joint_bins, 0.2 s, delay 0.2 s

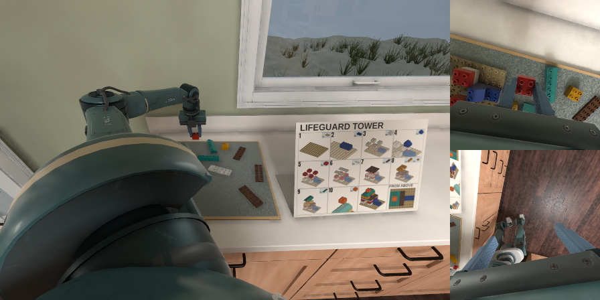R joints -16 143 43 84 -39 106 -150, 384 -272 465, 0 0 -100, 0 -100 0, 110. L joints 85 96 -94 73 -93 74 37, 320 709 85, 9 16 -98, 86 -51 0, 31. Torso joints 455. Base. Head 57 37. Camera 76 73 497, 43 67 -60, 84 -54 0

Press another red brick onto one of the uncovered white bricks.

128 128 128 128 128 128 128 255 125 145 130 120 135 125 99 0 128 128 128 128 128 128
